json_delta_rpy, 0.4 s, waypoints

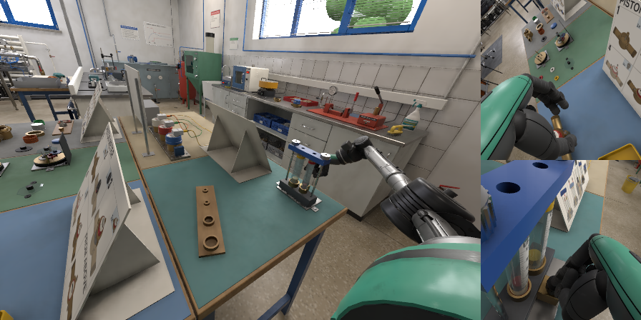R 462 -656 71, 4 41 -91, 100 -1 4, 0, tips 21 44 81, 17 47 124, 6 44 75, -10 40 66, -22 39 59. L 515 206 347, 0 -1 -100, -100 0 0, 37, tips 15 -21 124, 24 -73 126, 6 -73 125, -10 -40 66, -21 -39 59. Base. Head -36 21. Camera 143 -51 458, 69 -54 -47, -58 -81 9

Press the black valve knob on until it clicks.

{"right": {"position": {"x": 2.2, "y": -1.9, "z": -3.4}, "rotation": {"roll": 0.1, "pitch": -0.3, "yaw": -0.1}, "thumb": {"thumb_x": 0.0, "thumb_y": 0.1, "thumb_z": 0.0}, "index": {"index_x": -0.9, "index_y": 2.2, "index_z": 0.7}, "middle": {"middle_x": 0.4, "middle_y": 0.0, "middle_z": 0.1}, "ring": {"ring_x": 0.0, "ring_y": 0.0, "ring_z": -0.1}, "little": {"little_x": 0.5, "little_y": 0.1, "little_z": 0.7}}, "left": {"position": {"x": 1.6, "y": -2.4, "z": -0.2}, "rotation": {"roll": 0.1, "pitch": 0.1, "yaw": 0.0}, "thumb": {"thumb_x": -0.1, "thumb_y": 0.7, "thumb_z": 0.0}, "index": {"index_x": -0.2, "index_y": 0.5, "index_z": 0.1}, "middle": {"middle_x": 0.0, "middle_y": -0.1, "middle_z": 0.0}, "ring": {"ring_x": 0.0, "ring_y": 0.0, "ring_z": 0.1}, "little": {"little_x": 0.2, "little_y": -0.1, "little_z": 0.0}}, "base": {"forward": -0.1, "left": 0.0, "turn_left": 0.0}}
